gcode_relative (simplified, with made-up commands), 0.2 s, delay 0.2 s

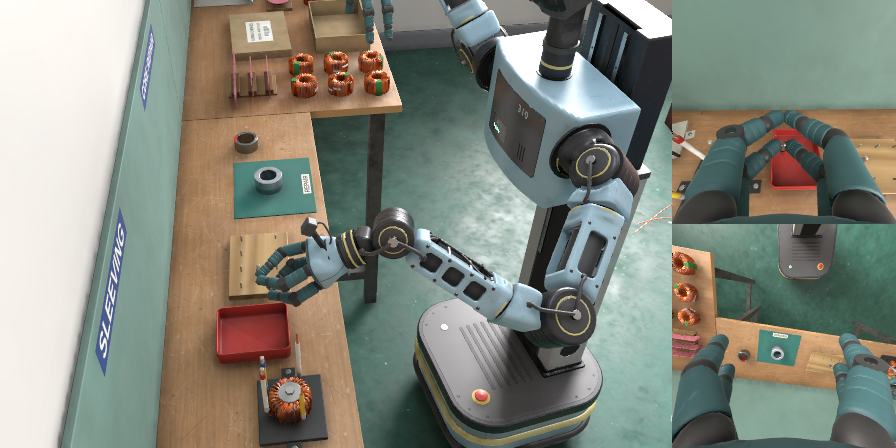R 372 -176 1193, 0 0 -100, 0 100 0, 112, tips 19 -66 131, 19 66 131, -19 66 131, -19 -66 131. L 676 243 974, 89 -18 -42, -20 -98 0, 0, tips 19 6 131, 19 -7 131, -19 -10 131, -19 9 131. Base. Camera 792 1031 1817, -21 -71 -67, -96 29 -1

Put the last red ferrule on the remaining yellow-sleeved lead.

T1 G91 G1 X0.0 Y0.4 Z0.0
T2 G91 G1 X-1.8 Y46.9 Z8.2 A0.3 B-0.2 C2.9 S0.0
